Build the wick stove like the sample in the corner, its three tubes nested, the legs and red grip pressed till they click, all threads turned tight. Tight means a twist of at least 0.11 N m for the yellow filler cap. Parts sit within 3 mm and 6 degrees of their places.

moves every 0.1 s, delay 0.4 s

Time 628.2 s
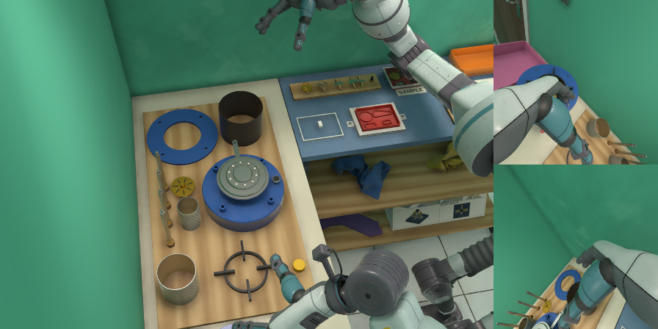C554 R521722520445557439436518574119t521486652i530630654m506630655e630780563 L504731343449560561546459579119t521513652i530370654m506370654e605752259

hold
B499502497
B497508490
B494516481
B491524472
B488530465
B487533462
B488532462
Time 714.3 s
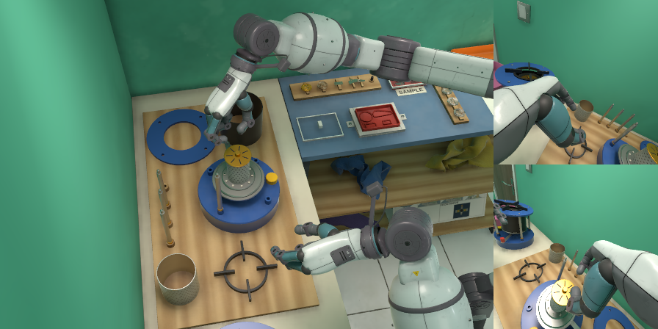C554 R490741449510597478419495441021t524530636i525588640m509554596e599739514 L520741377447565555572500569031t521477653i522406655m509445593e613783291

Rt497492498m501522500
hold
hold
hold
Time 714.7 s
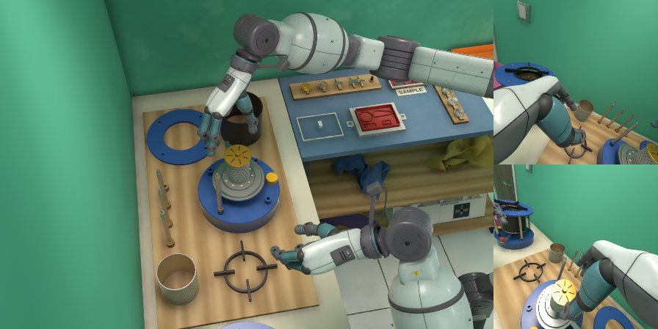C554 R490741449510597478419495441109t524491653i528627654m505615655e599739514 L520741377447565555572500569031t521477653i522406655m509445593e613783291

Rt500499500
hold
Rt500505501i500503499m500499500
R496500499498501499500t500510501i500499499m500495500
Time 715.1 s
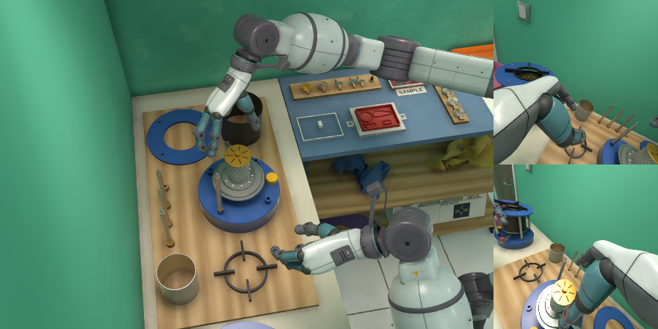C554 R490741449510597478419495441119t521486652i530624655m506630654e599739514 L520741377447565555572500569031t521477653i522406655m509445593e613783291

R490499498496502498500t500512501i500496499m500492500
R482498496492504496500t500511500i500494499m500490500
R474496495488506495500t500510500i500495498m500489500
R469497494485507494500t500510500i500494499m500489500
R467497493484507494500t500511500i500492500m500489500
R467498493485507494500t500512500i500490500m500489500e482496477
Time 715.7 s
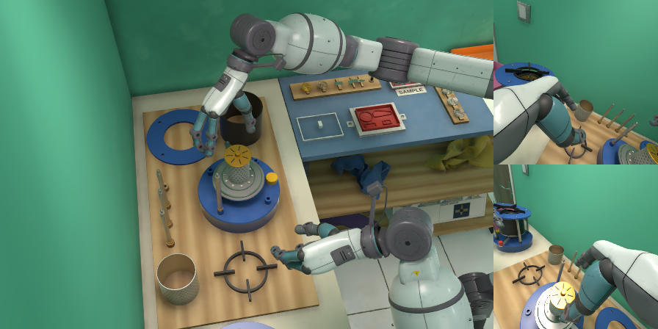C554 R484740448513594469417493445099t522500653i530618655m506621654e596739511 L520741377447565555572500569031t521477653i522406655m509445593e613783291

R467500493485507494500t500512500i500489500m500489500
R467502493485508494500t500511500i500489500m500489500
R468506493485508493500t500509500i500489500m500489500
R472512494485507493500t500508500i500489500m500489500
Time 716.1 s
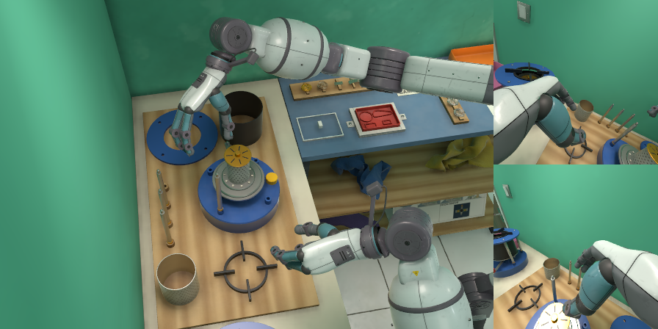C554 R471738444517583447411490456074t522513653i530608655m506607654e588738501 L520741377447565555572500569031t521477653i522406655m509445593e613783291

R476520495485508494500t500508500i500489500m499489500
R480528496484508494500t500498500i500499500m499500500
R483531497484508494500t500504500i500497500m500499500
R484533497485508494500t500499500i500498500m500498500
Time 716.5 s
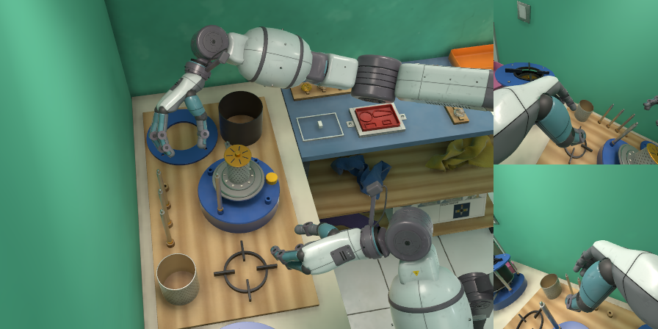C554 R459740441519569430407491465052t522523653i530596655m506595654e581736489 L520741377447565555572500569031t521477653i522406655m509445593e613783291

R484533497485508494500t500504500i500495500m500495500
R484532497485507494500t500501500i500499500m500499500
R484532497486507494500t500509499i500495499m500498499
R488526496488506494500t500501500i500498500m500499500
